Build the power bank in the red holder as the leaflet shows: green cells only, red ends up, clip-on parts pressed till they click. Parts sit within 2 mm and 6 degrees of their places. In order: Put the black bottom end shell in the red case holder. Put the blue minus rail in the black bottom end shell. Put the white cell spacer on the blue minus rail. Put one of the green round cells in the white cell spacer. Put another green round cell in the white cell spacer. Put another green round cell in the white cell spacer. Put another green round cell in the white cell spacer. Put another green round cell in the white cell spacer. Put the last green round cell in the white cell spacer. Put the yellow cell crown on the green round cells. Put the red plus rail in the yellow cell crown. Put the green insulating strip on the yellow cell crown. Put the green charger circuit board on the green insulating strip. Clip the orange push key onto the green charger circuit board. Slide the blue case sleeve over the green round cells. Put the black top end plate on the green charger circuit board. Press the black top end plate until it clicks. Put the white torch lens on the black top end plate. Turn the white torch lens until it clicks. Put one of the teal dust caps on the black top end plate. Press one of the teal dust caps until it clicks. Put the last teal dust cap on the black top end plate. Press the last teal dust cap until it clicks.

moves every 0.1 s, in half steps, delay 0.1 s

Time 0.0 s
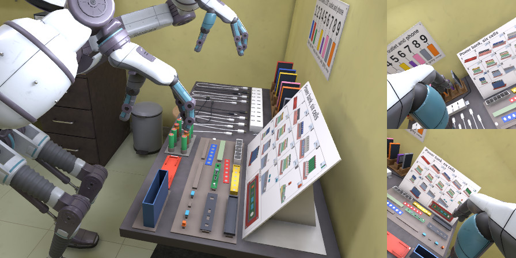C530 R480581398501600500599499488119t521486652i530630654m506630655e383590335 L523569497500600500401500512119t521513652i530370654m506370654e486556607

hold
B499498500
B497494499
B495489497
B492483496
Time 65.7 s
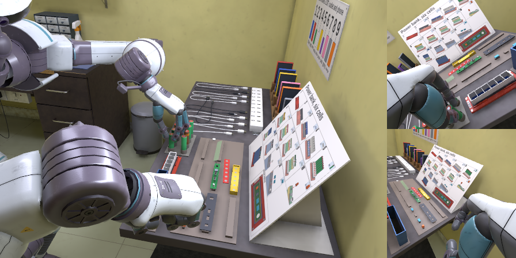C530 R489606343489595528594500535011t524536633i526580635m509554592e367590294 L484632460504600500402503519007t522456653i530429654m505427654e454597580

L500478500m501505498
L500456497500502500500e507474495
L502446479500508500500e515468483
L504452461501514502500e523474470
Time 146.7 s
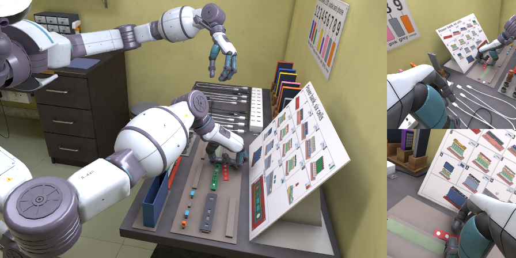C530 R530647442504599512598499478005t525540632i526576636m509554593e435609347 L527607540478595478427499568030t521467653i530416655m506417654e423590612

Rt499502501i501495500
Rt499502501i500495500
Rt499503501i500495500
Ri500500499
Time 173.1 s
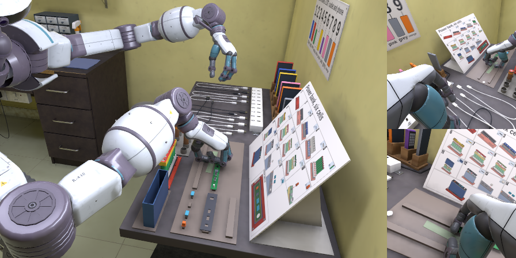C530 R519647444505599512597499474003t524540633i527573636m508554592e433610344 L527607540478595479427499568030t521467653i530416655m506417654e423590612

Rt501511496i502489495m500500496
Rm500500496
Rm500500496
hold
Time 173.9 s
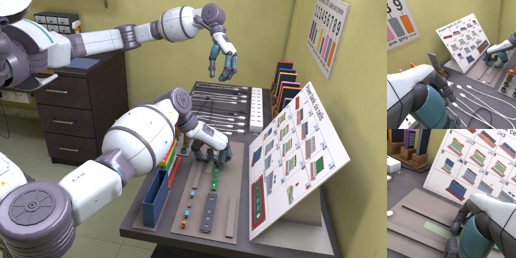C530 R519647444505599513596499474003t524541633i527573636m509554582e433610345 L527607540478595479427499568030t521467653i530416655m506417654e423590612

R497462500t501509496i501491495m500501498
R494460499t502506497i501494496m500501498e505474497
R491460497t502505498i501495497
R487464495
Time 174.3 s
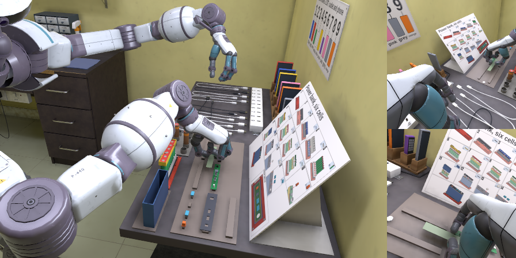C530 R518641443505599513596499474003t524540633i527572636m509555579e433606344 L527607540478595479427499568030t521467653i530416655m506417654e423590612

R484464494
R477466492
R464464486500498500500
R449462479499496498500e479480466
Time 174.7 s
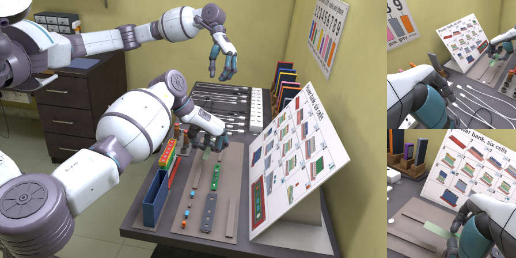C530 R515633442505599513596499474004t524540634i527572635m509555578e433603342 L527607540478595478427499568030t521467653i530416655m506417654e423590612

R430460473498496497500e469478456
R414460467499496498500t501507497i501494497e462480449
R408462466497496500500t501508496i501493496e459480448
R414466467497496500500t501509496i501492496e460484453
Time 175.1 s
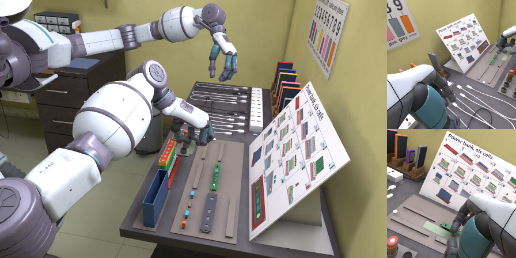C530 R501625437507599512597496476004t524540634i527572635m509555578e426599333 L527607540478595478427499568030t521467653i530416655m506417654e423590612

R430484473498496501500t501511495i502491495e465492464
R446506479t501512495i502490495e471502472
R470524489500498503500e480510482
R488532496t502510496i501491496
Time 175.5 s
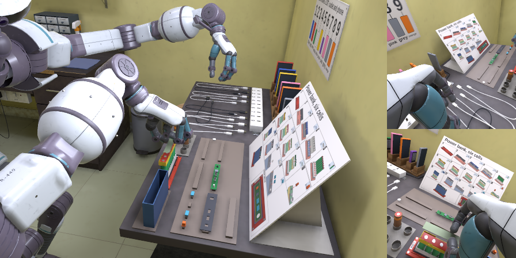C530 R485621431508599511598495479003t524540634i527572635m509555578e418598324 L527607540478595478427499568030t521467653i530416655m506417654e423590612

R497524500t502507497i501494498
Rt502505497i501495498
hold
hold
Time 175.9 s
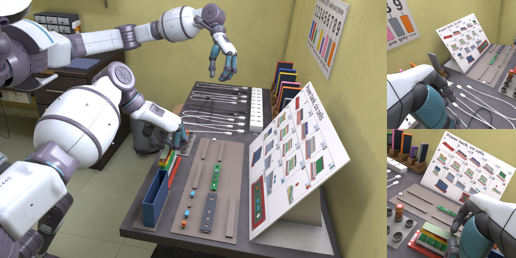C530 R484626430507599511598495479003t524540634i527572636m509555578e417600323 L527608540478595479427499568030t521467653i530416655m506417654e423590612

R502504499503500500500
R500506497504502502500
R500508497504502502500
R500506497504502502500
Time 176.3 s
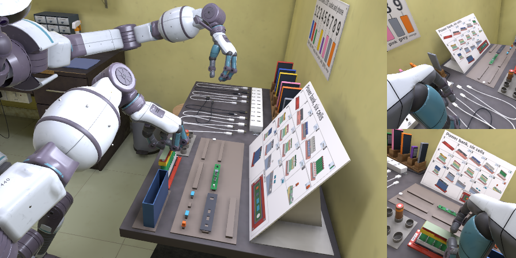C530 R484626430506599512598496479003t525540633i527572636m509555578e416600323 L527607540478595479427499568030t521467653i530416655m506417654e423590612

R502504499503502500500
hold
hold
hold
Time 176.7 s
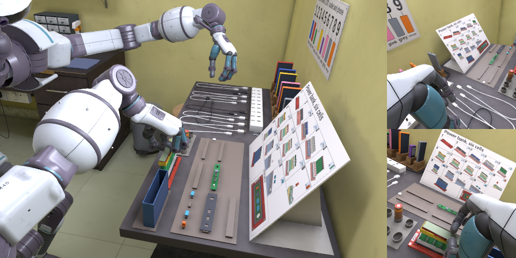C530 R484627430506599514597497477003t525540633i527572636m509555578e416601322 L527607540478595479427499568030t521467653i530416655m506417654e423590612

R500500500500498500500
R500498500499496498500
R500498500499496498500
R500500500500496500500
hold
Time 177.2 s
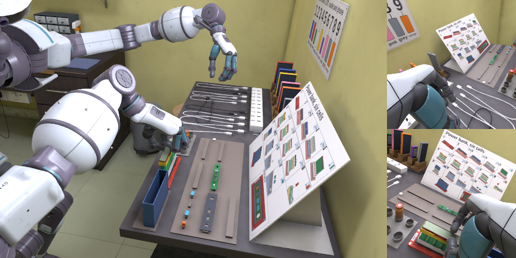C530 R484627430506599514598497479003t525540633i527572636m509555578e415601322 L527607540478595479427499568030t521467653i530416655m506417654e423590612

R500500500
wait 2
R500502500
R500506500
hold
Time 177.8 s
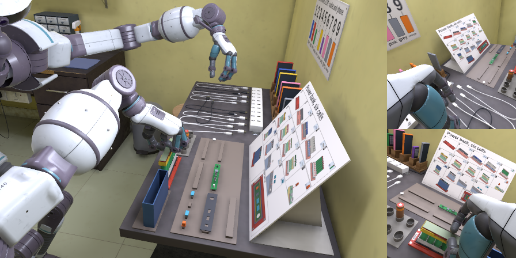C530 R484627430506599514598497481003t525540633i527572636m509555578e415601322 L527607540478595479427499568030t521467653i530416655m506417654e423590612

hold
hold
Rt500503499i500497499
R500498500t500501500i500499500
Rt500499500i500501500
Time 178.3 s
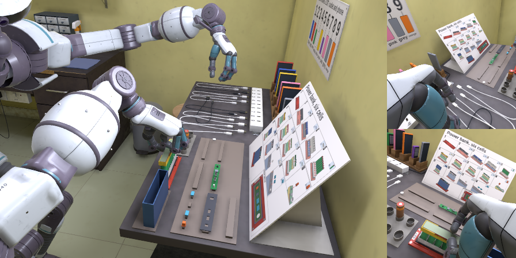C530 R484628430506599514598497480004t525540633i527572636m509555578e415602322 L527607540478595479427499568030t521467653i530416655m506417654e423590612

hold
Rt500498500i500502500
Rt500496500i499506500m500499506
Rt500497500i499505499m500498509
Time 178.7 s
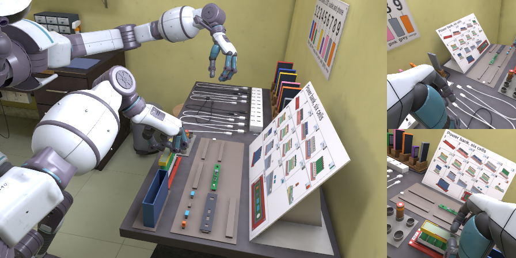C530 R484628430506599514598497480005t525539633i527573636m509555578e415602322 L527607540478595479427499568030t521467653i530416655m506417654e423590612

Rt499500500m500498509
R500498500t500501500m500500508
R506484498
R518472497499500498500t500503500i500498500m500501504
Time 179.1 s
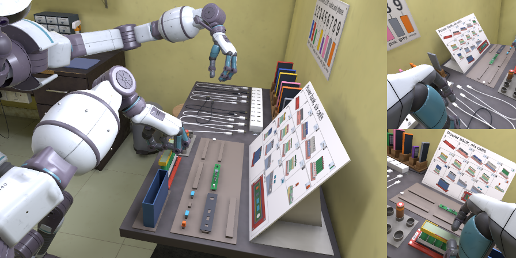C530 R484628430506599514598497480008t524537633i526578635m509553589e415602322 L527607540478595479427499568030t521467653i530416655m506417654e423590612

R549480493494504499500t500502500i500499500e521480512
R578502490490508500500t500504498i501496498m500500499e532484524
R596516487487508499500t500502500i500498500m499500500e537492535
R600518486486508498500t500502499i500497499m500500499e536494538
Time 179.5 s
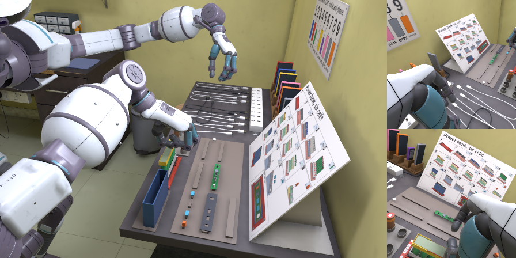C530 R493624428506599510597496478005t524540633i526576635m509554592e419598325 L527607540478595479427499568030t521467653i530416655m506417654e423590612

R597522486486510498500t500499501i500500501m500500501e537496540
R592530485485510496500t500500499i500499500e536498541
R572546489t500500501i500501501e523512530
R550556492495502496500e510524518
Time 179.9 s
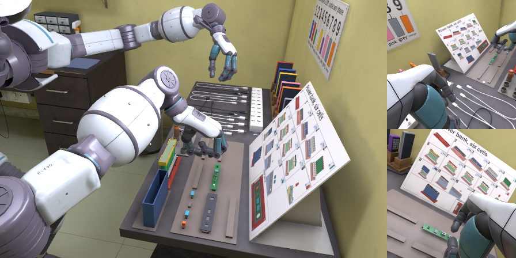C530 R514629425507600500596493472003t524541633i527575635m509554593e427597334 L527608540478595479427499568030t521467653i530416655m506417654e423590612

R525556495e502526506
R508542497
R500524500
hold
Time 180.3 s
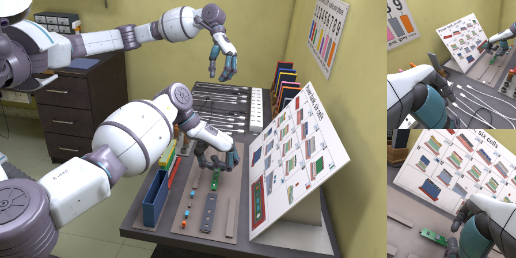C530 R521640424508600498596492472003t525541633i527575636m509554593e428602336 L527608540478595479427499568030t521467653i530416655m506417654e423590612

hold
hold
R499510498
R499518498
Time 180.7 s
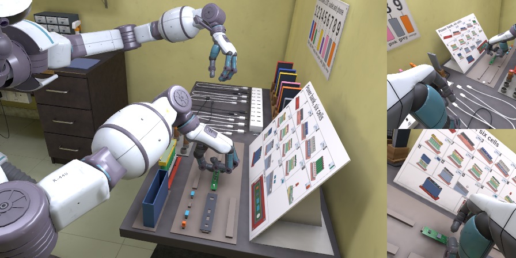C530 R521641424509600498596491472003t525541633i527575636m509554593e428602336 L527607540478595479427499568030t521467653i530416655m506417654e423590612

R500522500
R500518500501502502500
R500510500
R500502500500500500500
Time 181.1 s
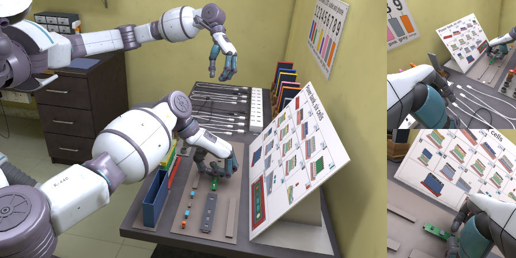C530 R521645424508600498595492471003t525541633i527575636m509554593e428605336 L527608540478595479427499568030t521467653i530416655m506417654e423590612

hold
Rt499504500i500496500
R500500500t500505500i501495500
Rt500505500i501495500
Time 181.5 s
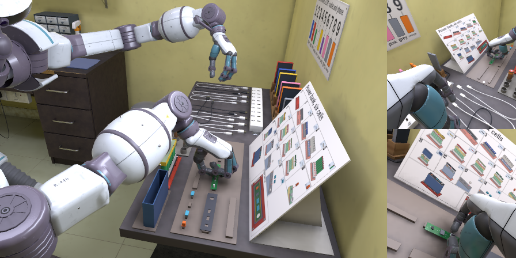C530 R521645424508600498595492471000t524543633i527573636m509554593e428605336 L527607540478595479427499568030t521467653i530416655m506417654e423590612

Rt500504500i500495500
Rt500503500i500495500
Rt500500499i500498499
Rt501503497i501496497m500500497
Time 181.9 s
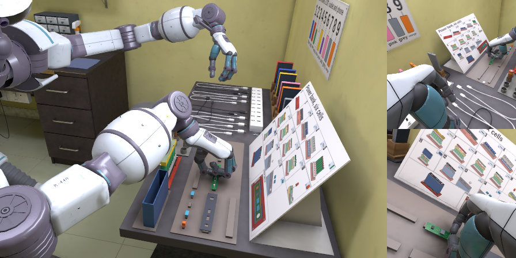C530 R521645424508600498595492471000t524547634i527569636m509554593e428605336 L527607540478595479427499568030t521467653i530416655m506417654e423590612

Rt501507495i501494495m500499496
Ri501494496m500500496
Rt501508497i501493497m500500496
Rm500500496
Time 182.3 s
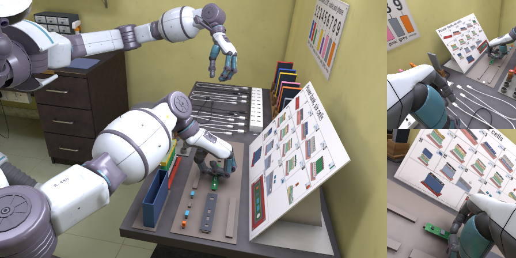C530 R521645424508600498595492471000t524547633i527568635m509554588e428605336 L527607540478595479427499568030t521467653i530416655m506417654e423590612

Rm500500496
Rm500500496
R500492500
R500476500m500500496
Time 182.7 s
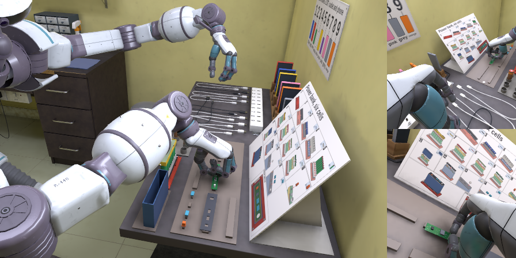C530 R521645424508600498595492471000t524547633i527568635m509554583e428605336 L527607540478595479427499568030t521467653i530416655m506417654e423590612

R498464501
R494460502e503474498
R490462502m500502498
R485462503
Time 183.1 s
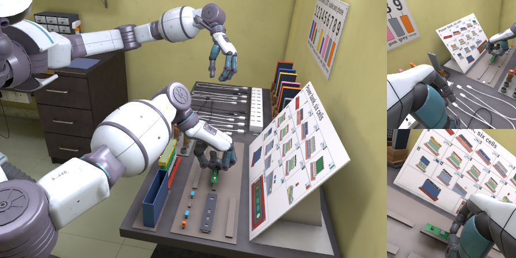C530 R520637424508600498595492471000t524547633i527568636m509554580e428602336 L527607540478595479427499568030t521467653i530416655m506417654e423590612

R479464505
R470466506499500498500
R452468509
R430468515499502496500e490486485
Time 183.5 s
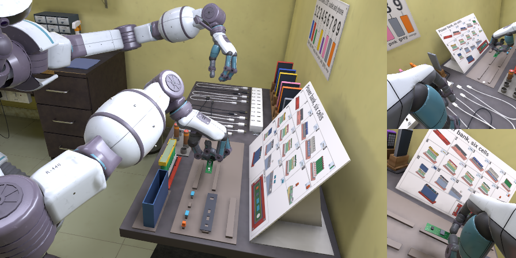C530 R514630425509600498595491471000t524547633i527568636m509556578e428598335 L527608540478595478427499568030t521467653i530416655m506417654e423590612

R409468520499502496500e489484484
R398470522498502497500e491486487
R402476520499502498500e494490492
R415484518499502498500e498494497
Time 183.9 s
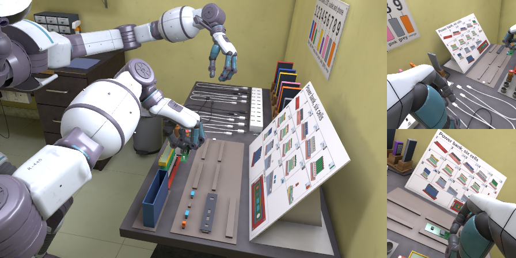C530 R495623429513599497594486470000t524547633i527568636m509556578e426596331 L527607540478595478427499568030t521467653i530416655m506417654e423590612

R437500515
R465516510498500501500
R486524505
hold
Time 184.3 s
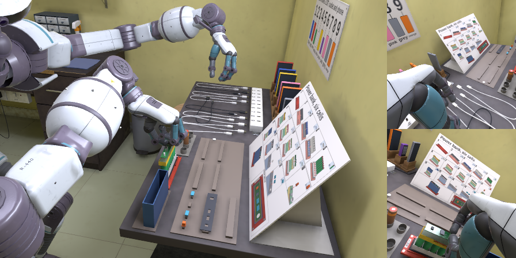C530 R484624431515599497594485470000t524547633i527568636m509556578e425596331 L527607540478595478427499568030t521467653i530416655m506417654e423590612

R500504500
hold
hold
R500504500500502500500
R500508500500504500500
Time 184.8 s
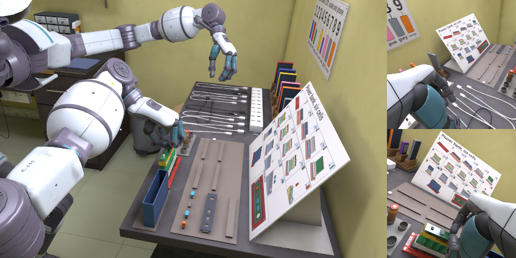C530 R484625431514599496594486470000t524547633i527568636m509556578e425597331 L527607540478595479427499568030t521467653i530416655m506417654e423590612

hold
hold
hold
hold
R500504500
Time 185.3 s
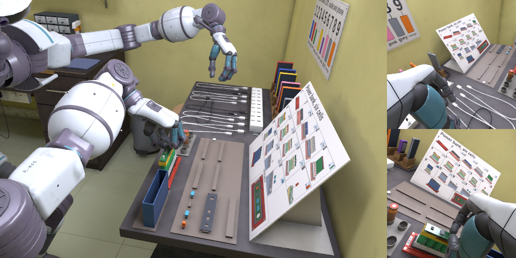C530 R484626431514599496594486468000t524547633i527568636m509556578e425598331 L527607540478595479427499568030t521467653i530416655m506417654e423590612

R500508500
hold
hold
hold
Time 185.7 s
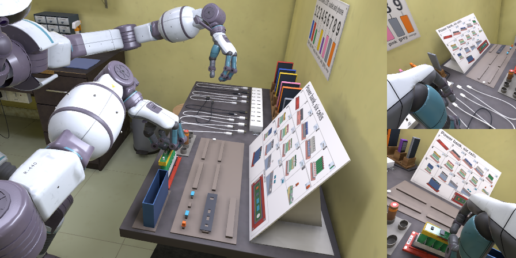C530 R484627431514599496594486468000t524547633i527568636m509556578e425598331 L527607540478595479427499568030t521467653i530416655m506417654e423590612

Rt501504498i501496498
Rt500500499i500499500
Rt500499500i500501500
Rt500499500
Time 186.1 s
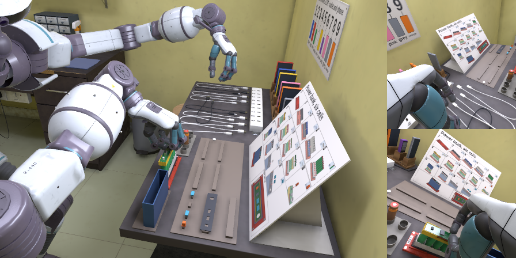C530 R484627431514599496594486468000t524546633i527569636m509556578e425598331 L527607540478595479427499568030t521467653i530416655m506417654e423590612

Rt500499500i500501500
Rt500499500i500501500
Rt500495500i499505500
hold
Rt500498500m500499504
Rm500498508
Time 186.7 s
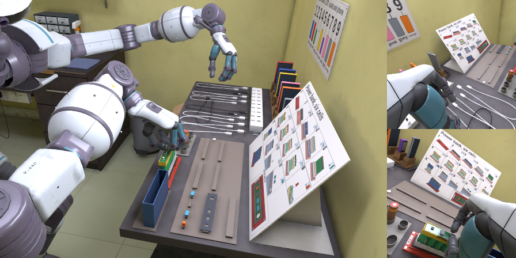C530 R484627431514599496594486468004t524541633i527574636m509556579e425598331 L527607540478595479427499568030t521467653i530416655m506417654e423590612

Rm500498509
Rm500500508
Rm500501506
hold
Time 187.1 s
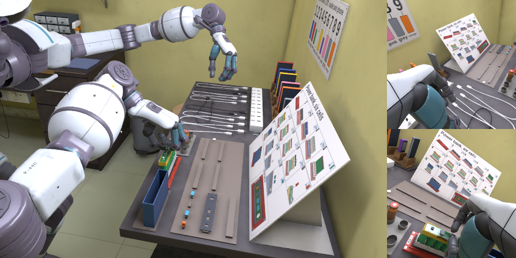C530 R484627431514599496594486468002t524542633i526575636m509554590e425598331 L527607540478595479427499568030t521467653i530416655m506417654e423590612

Rm500500502
R500490500
R500468497e502466496
R502458486498492501500t500498500i500502499e489450481
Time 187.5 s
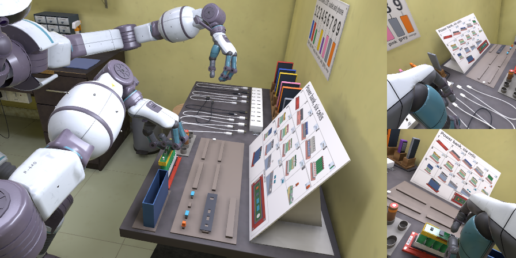C530 R484626431514599496594486468002t524542633i526575636m509554592e425598331 L527608540478595479427499568030t521467653i530416655m506417654e423590612

R507464468498476501500e459464451
R512482450501458502500m500500501e424490422
R516500435503444500500e395508405
R519512426503436500500e382514407
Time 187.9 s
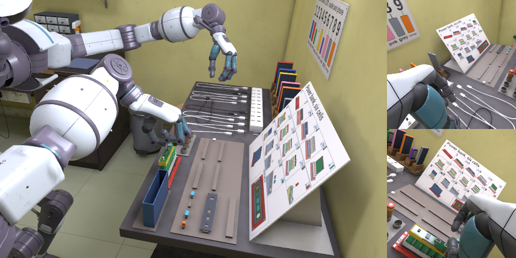C530 R486620424514599498598486489005t524540633i526577635m509554593e418591323 L527608540478595478427499568030t521467653i530416655m506417654e423590612

R518516421503434500500e382514419
R518516421503434500500e393510433
R521518422503436500500e407504447
R522516424504438499500e428494463
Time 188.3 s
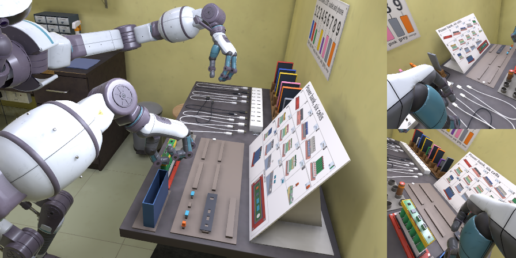C530 R490623409512599503593488535005t524540633i526577635m509554593e395593306 L527607540478595478427499568030t521467653i530416655m506417654e423590612

R522516426504440499500e448496475
R521516429503442500500
R521514432503444500500
R519516433501444502500e510534508
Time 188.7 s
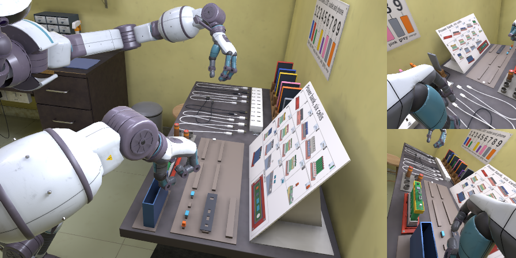C530 R494626394510599509569487571005t524540633i526577635m509554593e385593300 L527607540478595479427499568030t521467653i530416655m506417654e423590612

R518516441501440502500e526538516
R515520455501438502500e542530525
R514534461501454502500e534522520
R513552462500478503500
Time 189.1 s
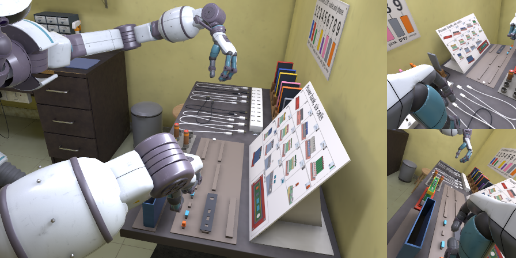C530 R497629383506599513534486593005t524540633i526577635m509554593e389599303 L527607540478595479427499568030t521467653i530416655m506417654e423590612

R507560471
R502548486
R499530496
R500510500499500498500
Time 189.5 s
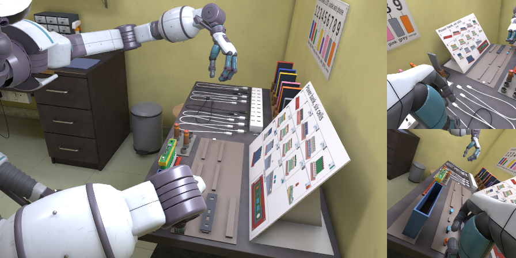C530 R498640378503599513529486595005t524540633i526577635m509554593e390604305 L527607540478595479427499568030t521467653i530416655m506417654e423590612

hold
hold
R500510500
R500518500500502500500
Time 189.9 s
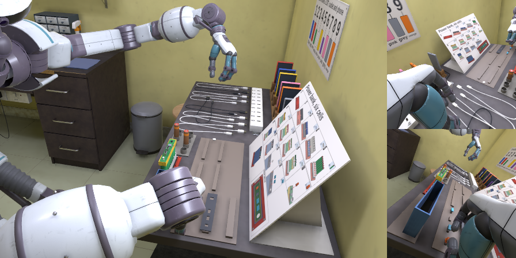C530 R499641378504599513529486595005t524540633i526577635m509554593e390604305 L527607540478595479427499568030t521467653i530416655m506417654e423590612

R500520500
R500516500499502498500
R498510501
hold
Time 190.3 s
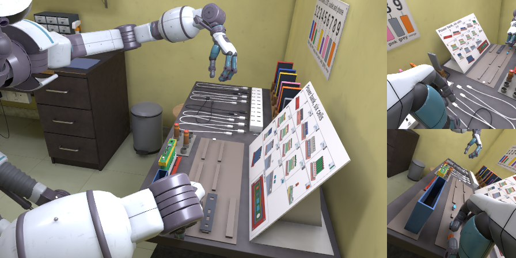C530 R499645378505599512530487594005t524540633i526577635m509554593e389606305 L527608540478595479427499568030t521467653i530416655m506417654e423590612

hold
Rt500502500i500499500
Rt500506500i500496500
hold
Ri500496500
